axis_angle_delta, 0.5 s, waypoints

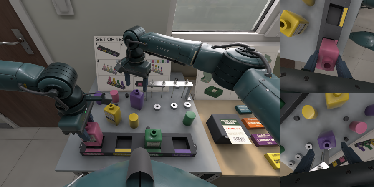R 528 17 143, -1 -1 -100, 44 90 -1, 73. L 318 172 132, 1 0 -100, -100 1 -1, 44. Base. Head 0 45. Camera 111 0 504, 71 0 -70, 0 -100 0

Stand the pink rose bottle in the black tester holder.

right position: 0.0 -0.1 -3.1; rotation: 0.00 -0.02 -1.00 1.4
left position: 0.2 0.2 -1.1; rotation: -0.18 -0.38 -0.91 0.1; gripper: 3.6
base: 0.0 0.0 0.0
